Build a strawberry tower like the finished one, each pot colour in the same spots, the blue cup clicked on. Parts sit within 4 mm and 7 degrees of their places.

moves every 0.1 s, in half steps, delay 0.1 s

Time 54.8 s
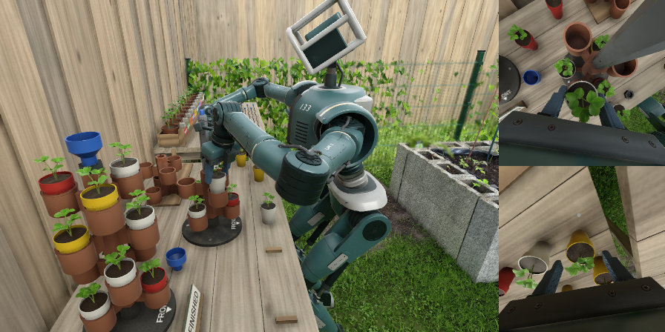C524 R461633584526596495521500598074e513557613 L473598443478595520567500574055e524559369

R500518500 L500520500
hold
R500500500
R500500500500500500479
hold
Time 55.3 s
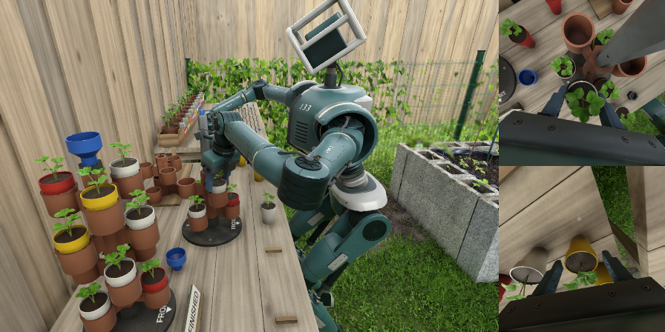C524 R461637584526596495521500598074e513558613 L473602443478595520567500574055e524560368

hold
hold
hold
hold
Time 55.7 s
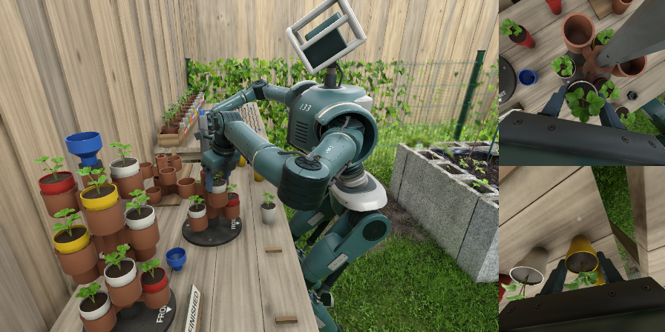C524 R461637584526596495521500598055e513558613 L473602443478595520567500574055e524560368

R500500500500500500497
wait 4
R500472500 L500500500500500500517
R499444498500504500500
R498414494500510500500
R499400487500516500500e513468505 L502496499
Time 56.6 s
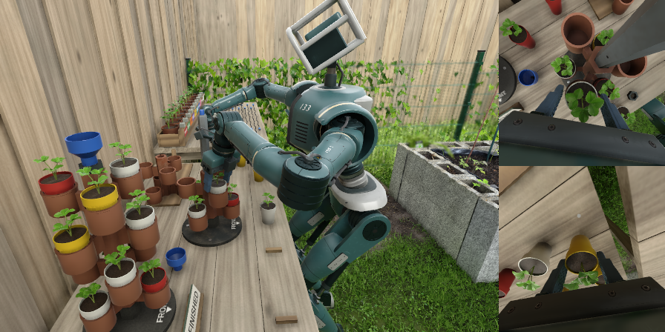C524 R461626583526596494524500597055e515555614 L473602443478595520567500574072e524560368

R497394473500522500500e506464500 L508468492
R495400458499526498500e497466493 L518440481
R493412438499524498500e487464484 L541442459
R493424421500522500500e475466476 L560462438498500501500
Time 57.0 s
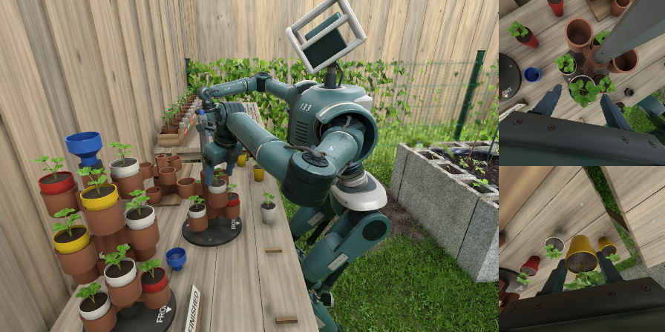C524 R460605575524596489541500591055e514547613 L478592439478595520567500575072e530557366

R492438410502518499500 L562492420
R491448402500514500500 L555512414
R489458398500512500500 L544522425
R489464396499510498500 L532518443
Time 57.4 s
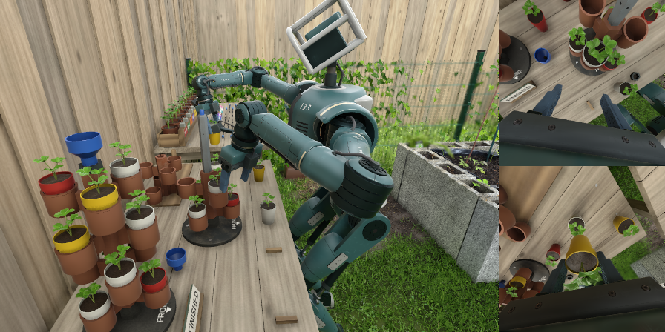C524 R458593554523597488551499586055e507541605 L490593422477595520567501575072e553559358

R488470394499508498500 L517512469500500500500
R487476393500508500500e456472436 L506504489
R486482391498508501500e459474433
R487486393498506501500
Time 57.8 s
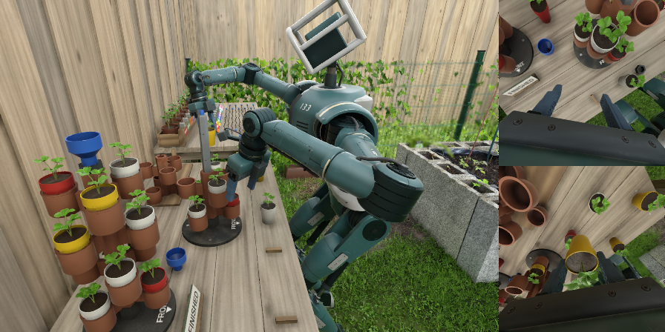C524 R456587528522596486557499582055e497536591 L492594418477595520567501574072e559560358

R487488393498506501500
R486490391500506500500 L498500501
R486494391500506500500
R487496388
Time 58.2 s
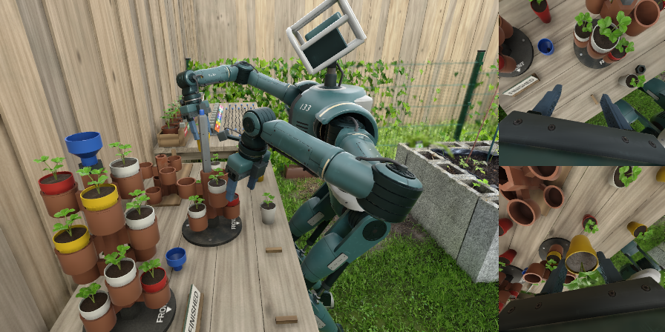C524 R453585504521597485560499580055e489534573 L492594418477595520567501575072e559560358

R486498391498504501500
R487498393498506501500
R487500393500506500500
R486502389500504500500
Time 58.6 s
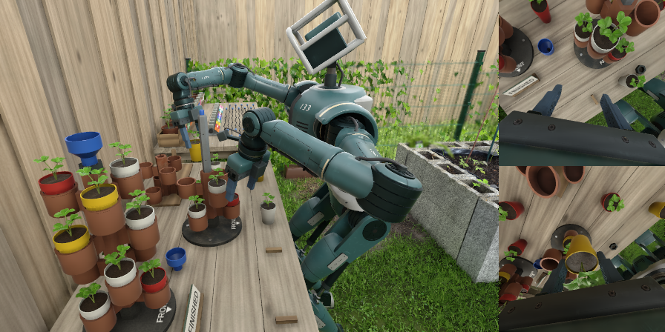C524 R451585483521597485563499578055e484535552 L492594418477595519567501575072e559560358

R486504391500504500500
R486506395499506503500
R487510412499506503500
R489512433500504500500
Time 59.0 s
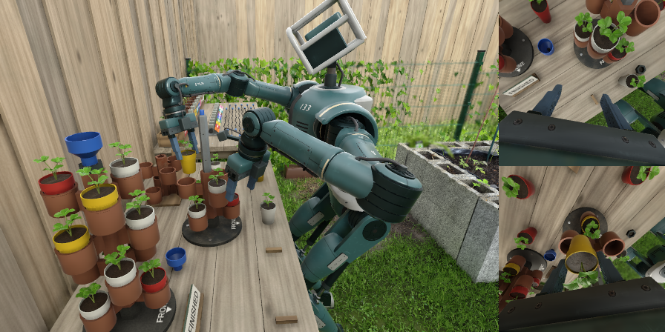C524 R448586461520597484566499576055e486540526 L492594418477595519567501575072e559560358

R493510464500504500500
hold
hold
hold
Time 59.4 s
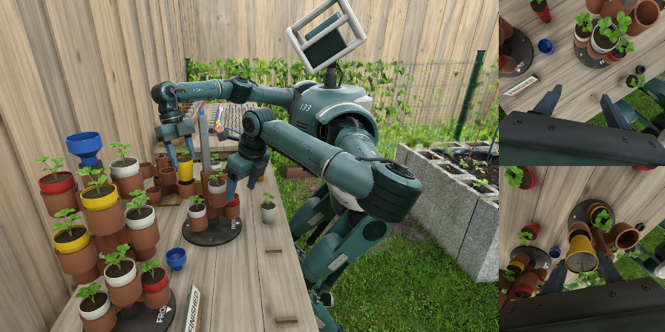C524 R448588456520597483567499574055e488542519 L492594418477595520567501574072e559560358

R498518501501500502500
R498536501
R498548501
R498548501498500501500
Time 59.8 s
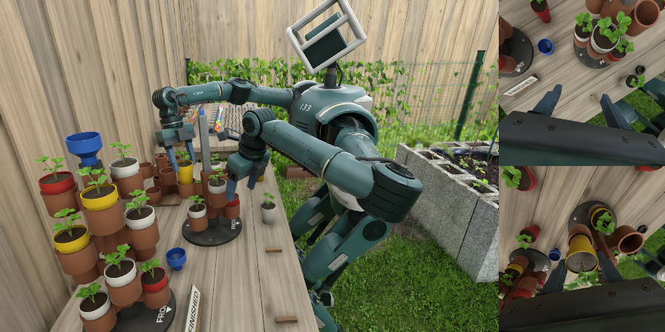C524 R447594456519597484567499574055e487545521 L492594418477595520567501575072e559560358

R500544500
R500534500
R500520500
hold
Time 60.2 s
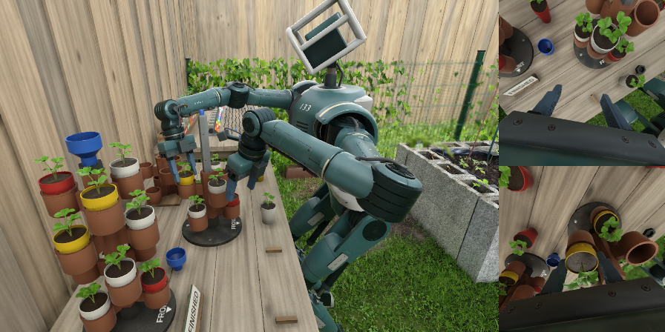C524 R447602456519597483567500574055e486548523 L492594418477595520567501575072e559560358

hold
hold
R500498500500500500517
hold
hold
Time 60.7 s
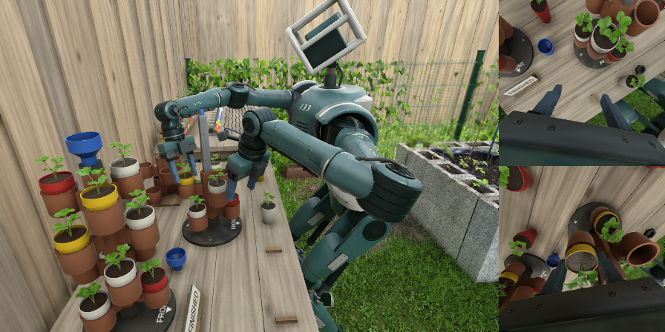C524 R447602456519597483567500574065e486548523 L492594418477595520567501575072e559560358

hold
hold
hold
R497484503 L504496516499506498500
R491454510 L511490541496516495500
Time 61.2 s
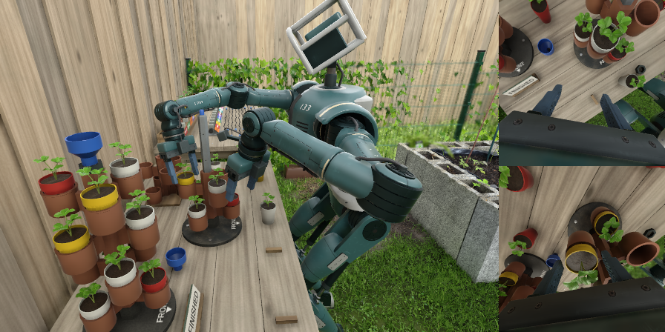C524 R447601457519597483567500574072e486547523 L493594419478596520568500573072e558560358

R481430523507496506490 L516486565493524494500
R471424538516488517500 L519482577492530492500
R462434555519484525500 L521482580491532493500e406478524
R457450573519482525500 L518482579491534493500
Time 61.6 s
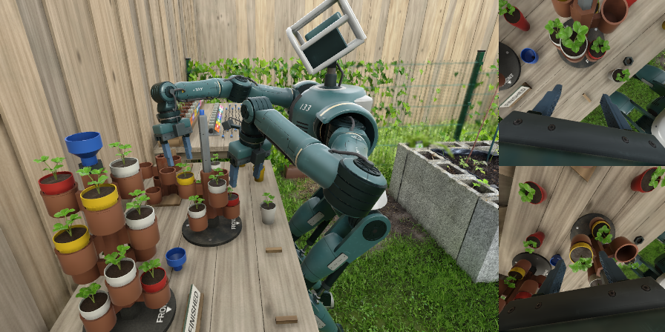C524 R441585464509599493561500579062e488539522 L496591434487597518582501558072e540557362

R452466586519480525500 L513484577491534495500
R449478591519480525500e498458557 L507488573493534494500
R448484593518480527500 L503492575492534497500
R453490594516482528500 L497496575492534497500
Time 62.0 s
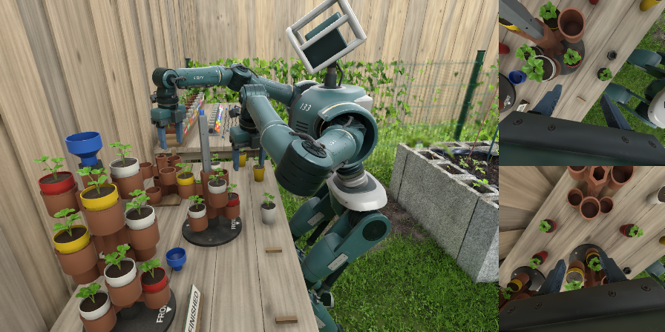C524 R430580483490599506549499587062e488531534 L498588451494599514594501535072e519552372

R454496596514480529500 L491502577492536497500
R457498594514480527500 L483508579490534498500
R461500593512480528500 L476512582491534499500
R463502592511480530500 L471518582491534499500e439492591
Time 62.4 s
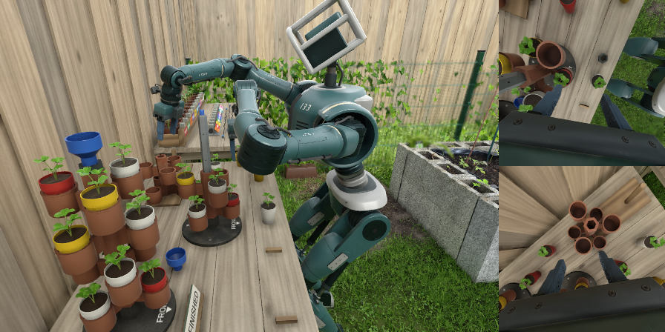C524 R420579504468594513535499594062e489525552 L494589468499600508600500509072e502549390

R467504592511482530500 L467522581489534500500e446494594
R470504593510482528500 L464526580490534502500e454502596
R472504599508480529500 L460530580490534502500e462504594
R475506600506480530500 L458534576490534502500
